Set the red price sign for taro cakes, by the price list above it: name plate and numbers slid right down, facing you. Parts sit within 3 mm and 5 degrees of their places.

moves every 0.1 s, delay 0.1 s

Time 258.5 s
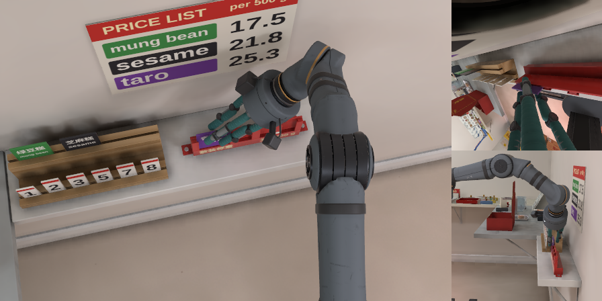C570 R492802372437577487554555564030e539721328

R500495500
R500488499
R498480498
R492475496
R480477492
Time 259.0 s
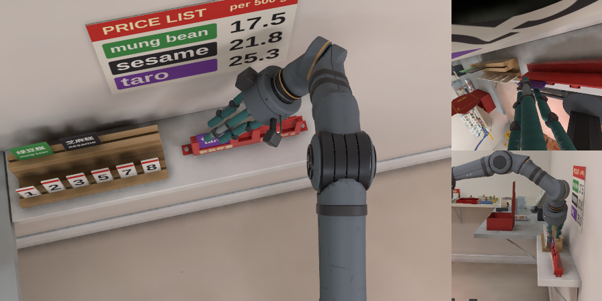C570 R491794371437577488554555564030e538715326

R465486487
R455495484e468493487
R450499484500500501500
R449500484
R449500483501499501500
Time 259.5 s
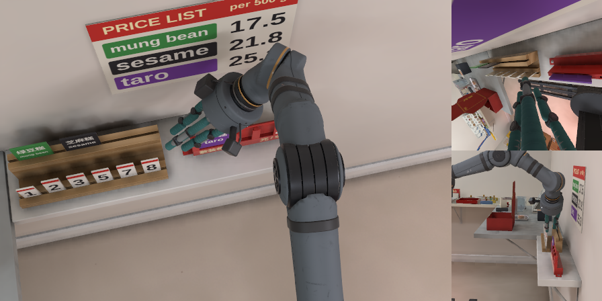C570 R467790363436576487553555564030e522710319

R449500483
R449500483500500501500
R449501483500500501500
R449503484501500501500
R449505486
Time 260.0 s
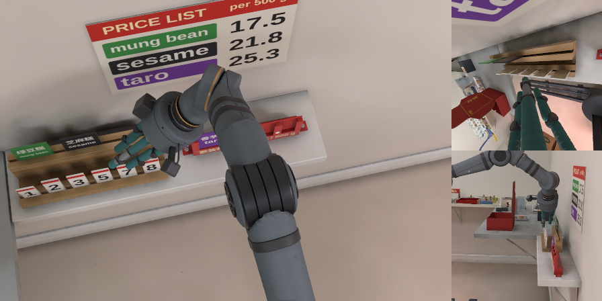C570 R442791354435575487552556565030e509710314

R450508487501500501500
R456510489
R464510492
R473509494
R481507496
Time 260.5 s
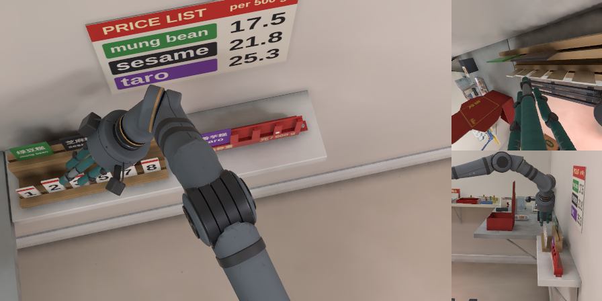C570 R419795348435575487551556565030e494717310

R489504499
R496501500
hold
hold
hold
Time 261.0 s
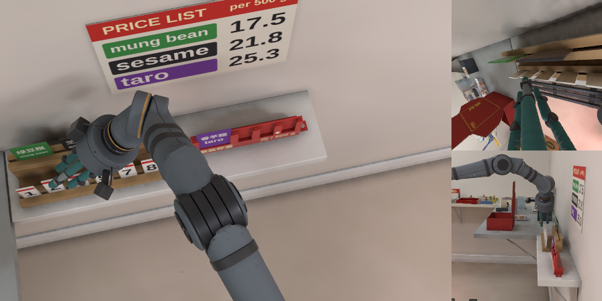C570 R415797347435575488551556565030e491720309

R495504501
R490508501
R487512500500501500500
R487514500
R489514499
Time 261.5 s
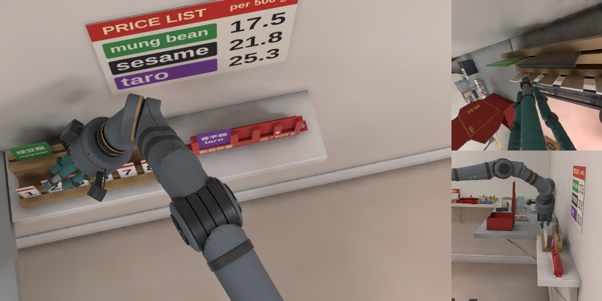C570 R410801347435575488552556565030e488726309

R492514500
R494512501
R496510500
R498506500
hold
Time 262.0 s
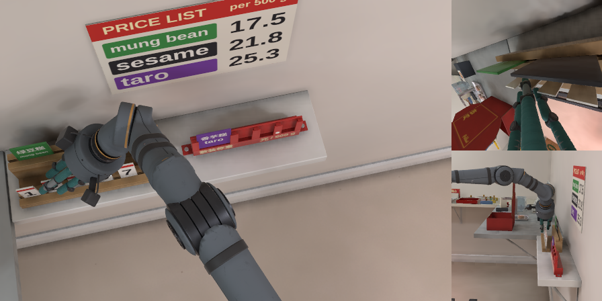C570 R407807347435575488552556565030e487732309

R500500500
hold
R500500500500500500470
R500500499
hold
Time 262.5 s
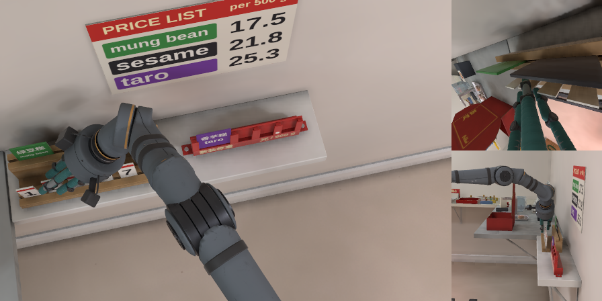C570 R407807347434575488552556565029e487733309

hold
hold
hold
R500499500
R500492500
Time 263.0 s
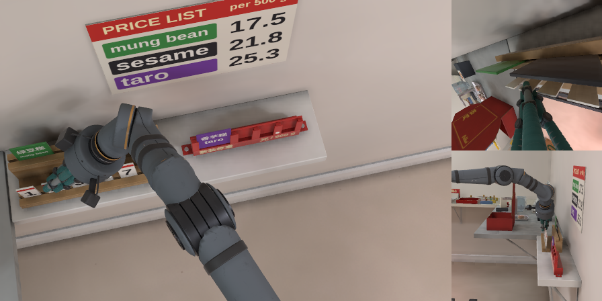C570 R407807346434575488552556565009e487732309

R501484499
R503476497
R506472495
R513468494
R523468496
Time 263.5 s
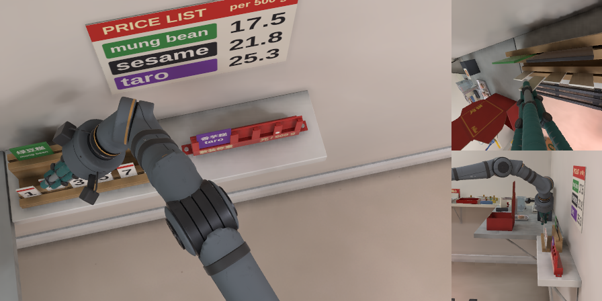C570 R409796345434574489552556565008e487723307

R537477503499499499500
R548488509499499498500e525482504
R553495513499499498500
R552498513499499497500
R553498514499500497500
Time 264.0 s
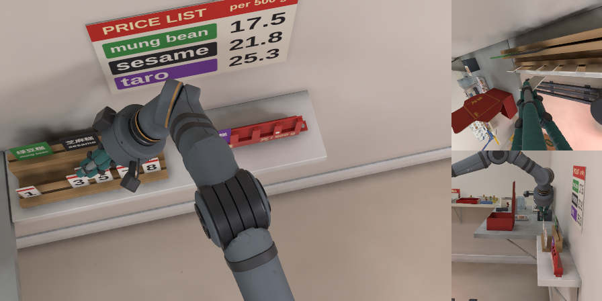C570 R431787349436576489553555565008e498708307

R554498515499500498500
R554498515499499498500
R553498515499499498500
R553498514499500498500
R553498514499500498500
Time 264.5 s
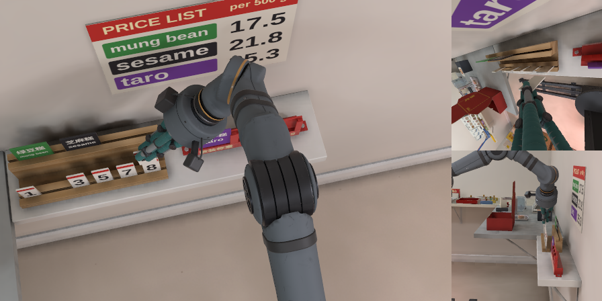C570 R460786357439578488555553565008e515704313

R552498514499500497500
R552498515
R550498515500500498500
R547499514
R540500513500500498500
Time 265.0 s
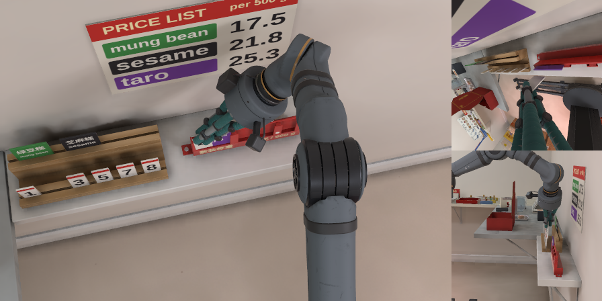C570 R488785365441580488557551564008e532704319

R534501513
R529503513
R526504513
R520503511
R514502508
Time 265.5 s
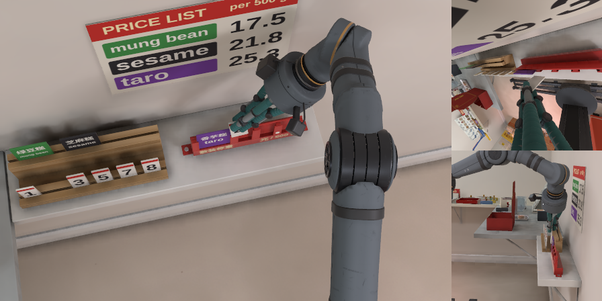C570 R505786372443581487558551564008e545710325

R506501504
hold
hold
hold
R500503502
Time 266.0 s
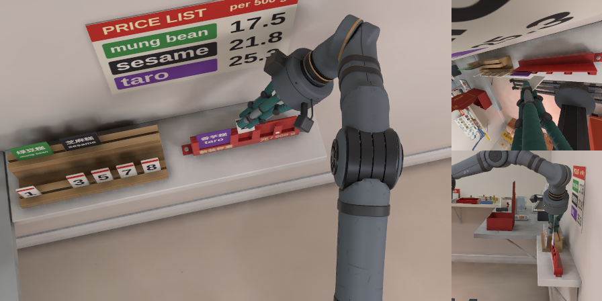C570 R507786373443581488558551564008e547711326

R500505503501500499500
R500506503
R499504503
R499502503
R499501503
